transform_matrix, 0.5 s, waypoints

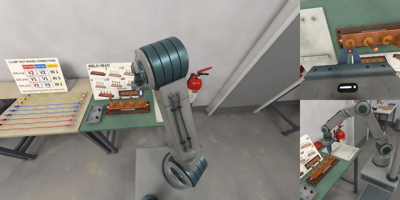R 501 191 144, 0 0 -100, -2 100 0, 15. Base. Head -2 50. Camera 2 147 678, 65 -3 -76, -4 -100 0
matrix: -1.000 -0.024 0.000 0.501 -0.024 1.000 -0.001 0.191 0.000 -0.001 -1.000 0.144; gripper: 0.015
base: 0.000 0.000 0.000
head: -0.043 0.866

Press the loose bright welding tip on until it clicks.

matrix: -1.000 -0.024 0.000 0.501 -0.024 1.000 -0.001 0.191 0.000 -0.001 -1.000 0.146; gripper: 0.030
head: -0.041 0.866
